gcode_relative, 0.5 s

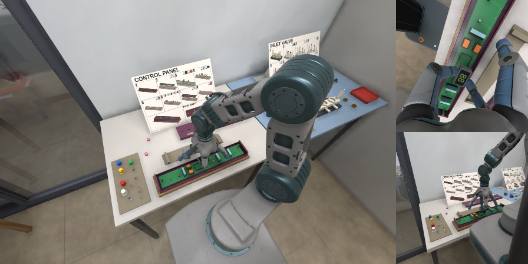R 345 -33 87, 0 0 -100, 94 -34 0, 26, tips 0 -23 157, 102 0 153, 0 23 158, -104 0 153. Base. Head -23 52. Camera 9 134 759, 56 -24 -79, -39 -92 0

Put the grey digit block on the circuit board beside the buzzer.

G91 G1 X-1.4 Y9.3 Z-14.0 A0.0 B0.0 C0.0 S11.5
